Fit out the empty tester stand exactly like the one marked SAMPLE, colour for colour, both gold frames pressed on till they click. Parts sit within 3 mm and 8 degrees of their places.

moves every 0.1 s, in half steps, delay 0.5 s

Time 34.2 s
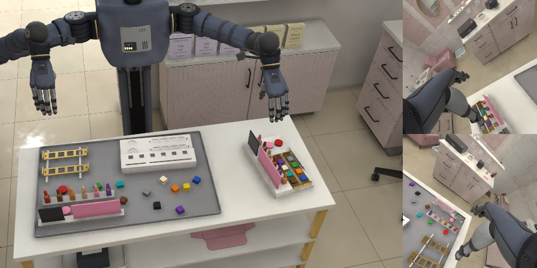C545 R390764548500600500522500402096t515488623i521606624m504606625r487607622l472604602e327761606 L571768551500600500473500596096t515512623i521394624m504394625r487393622l472396602e570764640

Li498500500m502518467r504528453l505542454
Lm501504486r502506474l502513462
Lm500502493r500501492l501500483
Lr500500495l501500494
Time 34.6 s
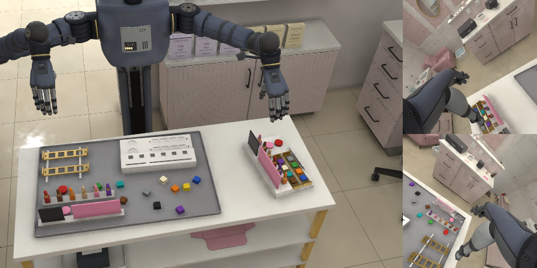C545 R389764548500600500522500402096t515488623i521606624m504606625r487607622l472604602e327761606 L571767551500600500473500596087t515512623i518395624m504426619r487418621l473408607e570764640

L494502499500502500500t500493501i500507501m500500497l501500496
L484506499500504500500t500488501i500511501r500500497
L467516499500510500500t500487501i500513501
L451536498500516500500t500488500i500514500
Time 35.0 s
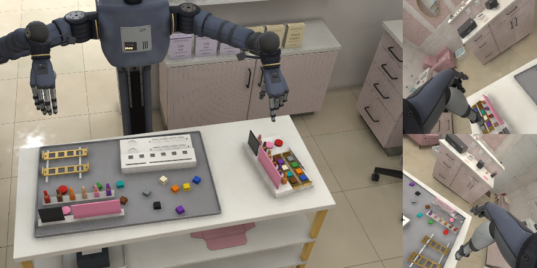C545 R389764548500600500522500402096t515488623i521606624m504606625r487607622l472604602e327761606 L571767551500600500473500596072t515512623i515395624m506456578r490460571l478461564e570764640

L438554495498520500500t500487500i500514500
L427566495498522502500t500487500i500513500
L423570496500522502500t500488500i500511500
L423572496500524502500t500491500i500505500
